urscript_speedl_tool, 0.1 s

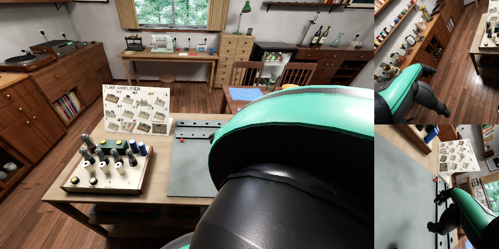R 175 536 461, 15 94 29, -88 -1 47, 54, tips 15 12 124, 23 81 125, 6 82 125, -10 40 66, -21 40 59. L -496 167 -209, 0 100 0, 77 0 -64, 96, tips 15 12 123, 21 -106 124, 4 -106 125, -13 -107 122, -28 -104 102. Base. Head -50 40. Camera 661, 1 66 75, 100 -2 0

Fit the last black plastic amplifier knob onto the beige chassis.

speedl(in_tool([-0.013, -0.217, 0.107, 0.05, -0.07, 0.02]), a=5) # right
rq_move(111) # right
set_thumb([0.000, 0.000, 0.000]) # right
set_index([0.000, 0.000, 0.000]) # right
set_middle([0.000, 0.000, 0.000]) # right
set_ring([0.000, 0.000, 0.000]) # right
set_little([0.000, 0.000, 0.000]) # right
speedl(in_tool([0.000, 0.000, 0.000, 0.00, 0.00, 0.00]), a=5) # left
rq_move(0) # left
set_thumb([0.000, 0.000, 0.000]) # left
set_index([0.000, 0.000, 0.000]) # left
set_middle([0.000, 0.000, 0.000]) # left
set_ring([0.000, 0.000, 0.000]) # left
set_little([0.000, 0.000, 0.000]) # left
set_base([0.000, 0.000, 0.00])
set_head([0.00, 0.00])
